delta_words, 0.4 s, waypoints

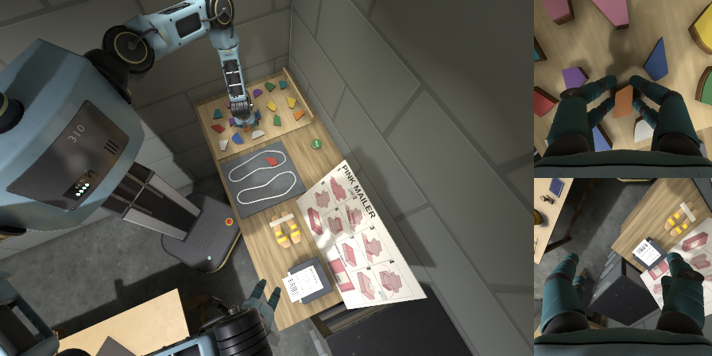R -54 618 -86, 0 100 0, 45 0 89, 112, tips 19 -66 131, 19 66 131, -19 66 131, -19 -66 131. L -137 943 638, -2 94 34, 100 0 5, 15, tips 19 16 130, 19 -16 130, -19 -19 131, -19 21 131. Base. Camera 975, -5 93 36, 100 5 0

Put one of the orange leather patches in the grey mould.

R right 0 tipaway 0 L right 16 up 40 near 31 tipnear 3 cw 14 tipleft 1 close 2t500499500i500502500m500506499r500494498 B500500500
